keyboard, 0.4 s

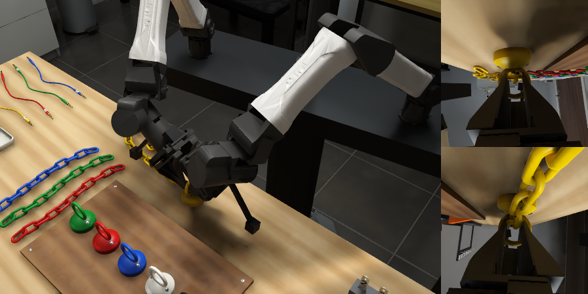R -89 723 655, 62 61 -50, 63 0 78, 22. L -65 723 636, -61 60 51, -63 1 -77, 20. Camera 1543, -2 69 73, 100 2 0

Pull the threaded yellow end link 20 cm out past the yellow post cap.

R> d1 r1 w3 l1 z13 L> a1 r1 w3 x10
